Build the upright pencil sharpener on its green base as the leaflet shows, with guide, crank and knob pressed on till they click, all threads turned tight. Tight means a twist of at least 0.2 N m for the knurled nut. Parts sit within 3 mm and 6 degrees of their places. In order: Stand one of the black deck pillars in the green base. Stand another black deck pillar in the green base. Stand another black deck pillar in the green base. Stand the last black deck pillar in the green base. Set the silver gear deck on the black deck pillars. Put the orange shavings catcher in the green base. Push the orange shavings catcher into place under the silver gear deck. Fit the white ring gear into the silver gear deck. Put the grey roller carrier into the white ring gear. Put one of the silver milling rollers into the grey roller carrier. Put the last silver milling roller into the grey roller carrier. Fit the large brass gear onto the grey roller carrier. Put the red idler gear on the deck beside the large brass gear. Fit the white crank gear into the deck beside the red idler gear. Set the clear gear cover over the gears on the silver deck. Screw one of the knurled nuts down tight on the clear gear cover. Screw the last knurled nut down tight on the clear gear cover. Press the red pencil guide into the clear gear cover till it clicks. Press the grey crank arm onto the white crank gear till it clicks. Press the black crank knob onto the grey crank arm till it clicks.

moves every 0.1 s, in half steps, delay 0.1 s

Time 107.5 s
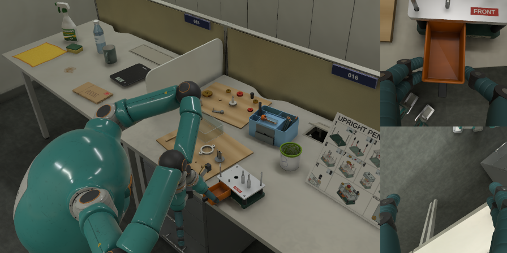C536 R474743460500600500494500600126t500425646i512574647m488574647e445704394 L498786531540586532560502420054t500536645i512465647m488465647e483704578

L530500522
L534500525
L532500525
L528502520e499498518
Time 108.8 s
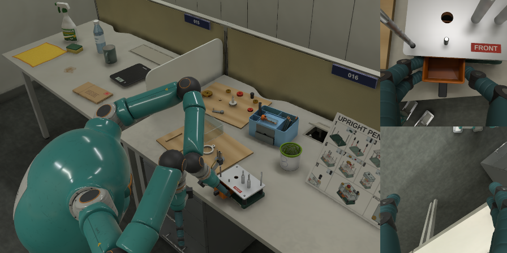C536 R474743460500600500494500600126t500425646i512574647m488574647e445704394 L508787538540586532560502420056t500537646i512464647m488464647e483704587

Lt500503500i500496500m500497500
Lt500504500i500496500m500496500
Lt500506500i500494500m500494500
hold
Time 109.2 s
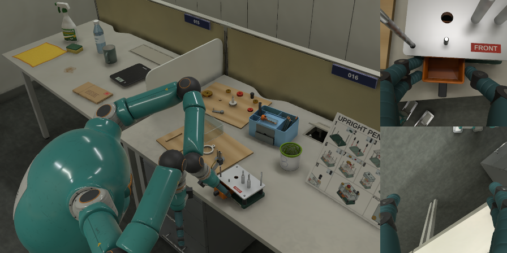C536 R474743460500600500494500600126t500425646i512574647m488574647e445704394 L508787538540586532560502420061t500540646i512461647m488461647e483704587

Lm500497500
Lt500501500
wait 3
L491500493
L477500484
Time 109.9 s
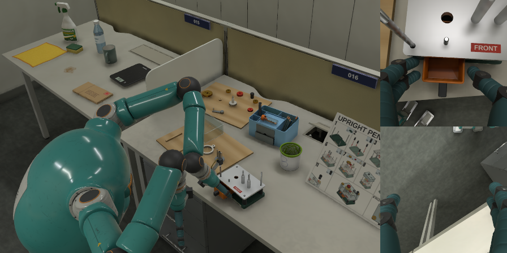C536 R474743460500600500494500600126t500425646i512574647m488574647e445704394 L508787538540586532560502420070t500544646i512457647m488457647e483704587

L464500471
L455500464
L455502458
L465504455
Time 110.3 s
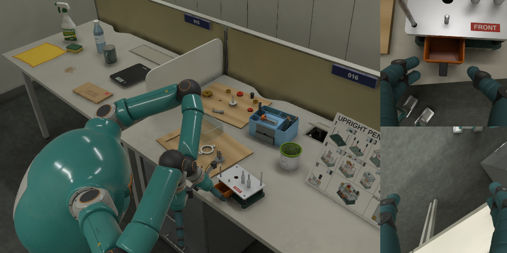C536 R474743460500600500494500600126t500425646i512574647m488574647e445704394 L501787533541585532560501420070t500544646i512457647m488457647e484705581

L494508453
L521510458
L530510470
L529508484
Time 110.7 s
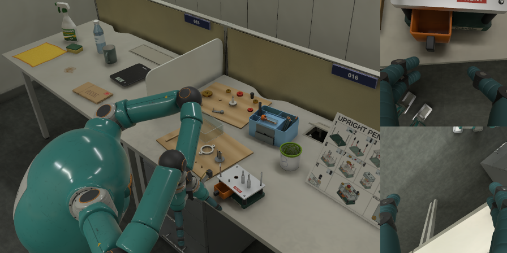C536 R474743460500600500494500600126t500425646i512574647m488574647e445704394 L498788524541585533560502420070t500544646i512457647m488457647e484707572

L526504500
L525500512
L528498520
L532500525e500494522
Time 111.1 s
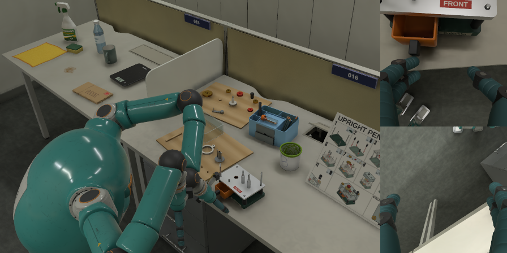C536 R474743460500600500494500600126t500425646i512574647m488574647e445704394 L505789523540586532560502420070t500544646i512457647m488457647e484709572

L530500524
L526500520
L521500514
L515500509
